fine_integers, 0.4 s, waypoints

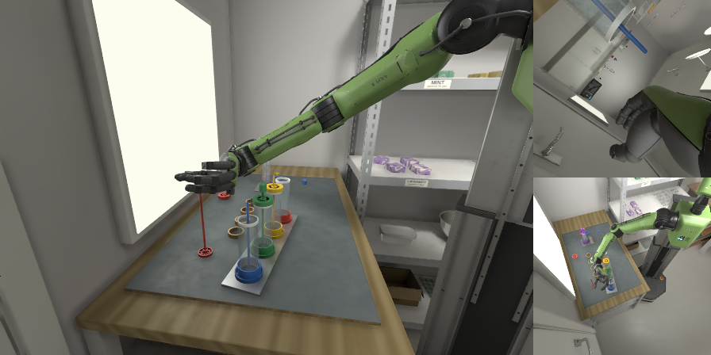R 501 -489 260, 98 -11 13, 10 99 5, 33, tips 15 23 125, 24 71 125, 7 71 125, -10 40 66. Base. Camera 703 -78 412, -67 -67 -32, -70 71 0
50058,-48913,25968,1170,14310,-452,3323,1459,2250,12465,2407,7058,12547,653,7090,12535,-984,4019,6600,0,0,0

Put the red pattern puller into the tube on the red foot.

43005,-57287,22841,1102,15574,-935,3321,1471,2206,12436,2384,7138,12545,651,7096,12532,-986,4002,6540,9,0,-13
